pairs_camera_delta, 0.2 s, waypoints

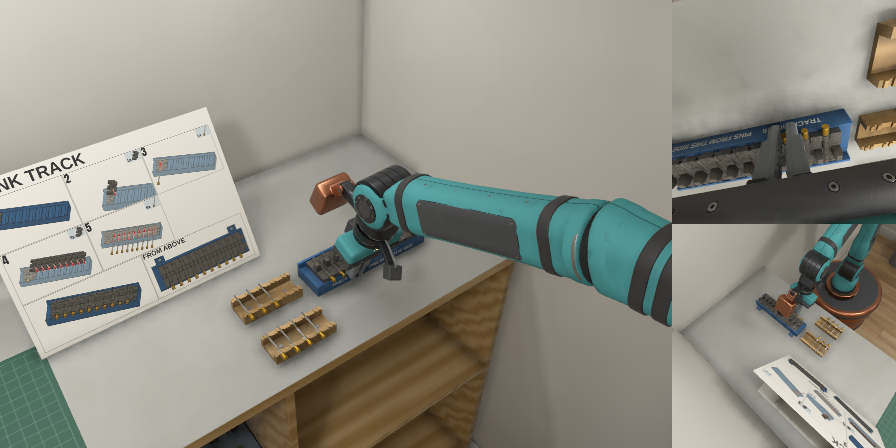R 36 83 1136, -19 55 81, -81 38 -45, 7. Camera 824, 0 -77 -64

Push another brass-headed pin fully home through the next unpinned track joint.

position x=-1 y=-1 z=+2 rotation rx=+0.2 ry=-0.2 rz=+0.3 grip=+15
